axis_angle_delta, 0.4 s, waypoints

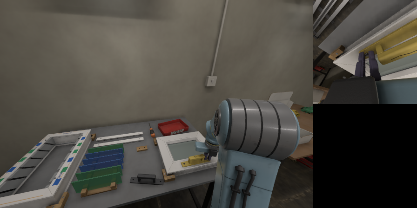R 367 -200 60, 1 0 -100, 39 92 0, 9. Camera 30 164 558, 90 -20 -40, -22 -98 0

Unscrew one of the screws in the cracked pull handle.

position: 0.3 0.0 0.0; rotation: 0.00 0.00 1.00 41.6; gripper: 0.0
